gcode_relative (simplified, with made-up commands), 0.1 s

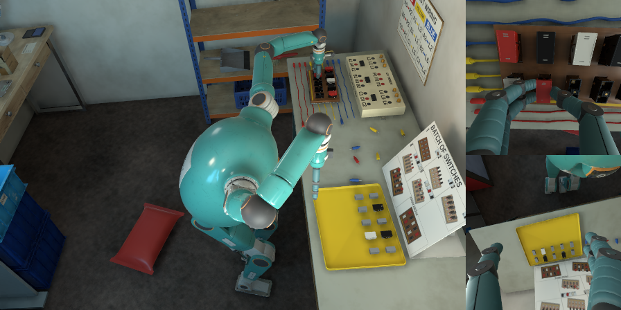R 320 -190 1153, 0 0 -100, 0 100 0, 126, tips 0 -75 146, 12 74 147, -12 74 147. L 303 729 871, 0 4 -100, 10 -99 -4, 17, tips 0 17 144, 12 -17 146, -12 -16 146. Base. Camera 315 -1017 2188, -20 64 -74, 98 17 -12

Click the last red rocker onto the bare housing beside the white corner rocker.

T2 G91 G1 X0.1 Y0.2 Z-3.5 A0.0 B0.0 C0.0 S1.7
